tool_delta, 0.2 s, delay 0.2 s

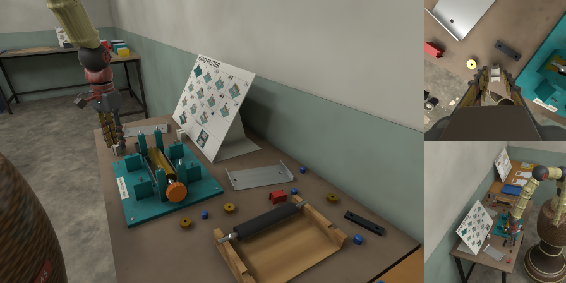R -337 387 711, 0 100 0, 86 0 -51, 36. Base. Camera 433, -2 49 87, 100 3 0

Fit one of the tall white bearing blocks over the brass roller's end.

R500500500500500500474 B500500500
